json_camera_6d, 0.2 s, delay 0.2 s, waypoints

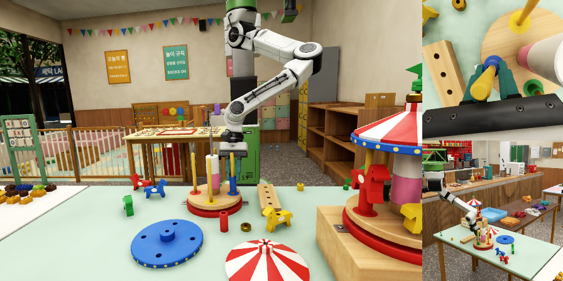R 77 130 789, -4 98 -17, -97 0 24, 23. Base. Camera 382, -5 -98 -20
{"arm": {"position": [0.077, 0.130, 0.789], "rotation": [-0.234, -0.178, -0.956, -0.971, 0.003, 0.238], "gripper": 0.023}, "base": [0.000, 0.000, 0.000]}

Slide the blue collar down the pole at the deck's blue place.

{"arm": {"position": [0.077, 0.139, 0.791], "rotation": [-0.234, -0.179, -0.956, -0.971, 0.002, 0.237], "gripper": 0.034}, "base": [0.000, 0.000, -0.001]}
